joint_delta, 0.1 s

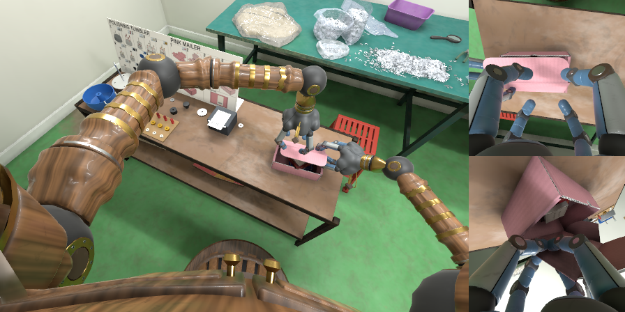R joints 95 54 -110 108 89 -42 -65, 626 -293 104, 49 65 -57, 15 59 80, 10, tips 0 -9 175, 11 1 174, -4 21 172, -19 1 176. L joints 9 79 -94 92 79 -82 27, 604 -164 195, -1 -8 -100, -55 83 -6, 76, tips 0 48 179, 48 0 179, 0 -48 179, -48 0 179. Torso joints 268. Base. Camera 104 6 857, 51 8 -85, 14 -99 0

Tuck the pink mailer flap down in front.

R498502499502493501505490t497513492i489499493m515495498r507495496 L455501486468483483520499t500499500i500500500m500500500r501500500 B500500500
